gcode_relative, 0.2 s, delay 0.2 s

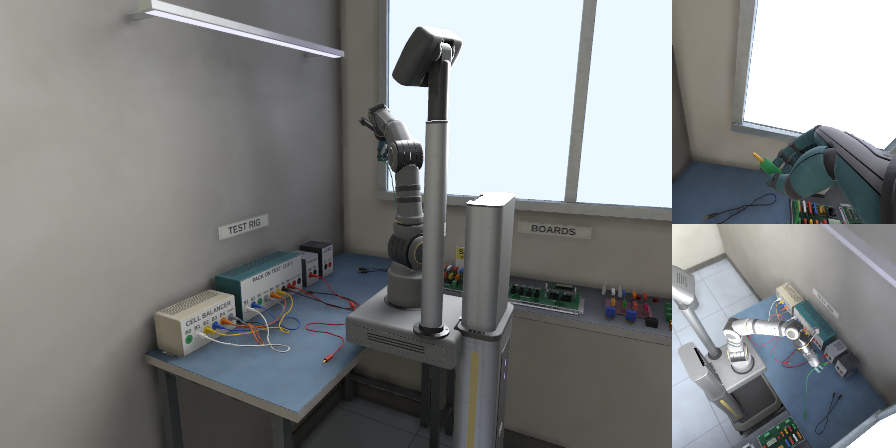R 326 -377 505, 44 -20 -88, -37 -93 3, 6, tips 13 30 104, 19 49 105, 3 48 104. Base. Camera -379 1133 625, 51 -83 -22, -86 -51 -2

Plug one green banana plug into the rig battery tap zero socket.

G91 G1 X17.4 Y33.5 Z-28.1 A3.3 B2.9 C2.6 S0.0
